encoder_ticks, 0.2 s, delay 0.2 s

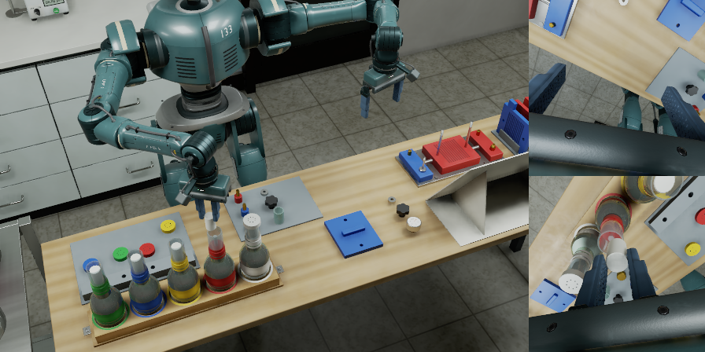R joints 91 22 -82 65 88 -98 78, 573 -133 1090, -1 0 -100, -55 -83 0, 24. L joints 104 84 -89 110 -84 102 -136, 372 420 1119, 1 0 -100, 29 -96 1, 110. Torso joints 472. Base. Camera 1576 -302 2169, -69 22 -69, 33 94 -3
3085,2294,1118,2793,3045,928,2930,24,3227,3005,1030,3304,1095,3210,500,110,472,0,0,2048

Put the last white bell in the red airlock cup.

3082,2273,1117,2763,3039,934,2919,20,3227,3005,1030,3304,1095,3210,499,110,472,0,0,2048
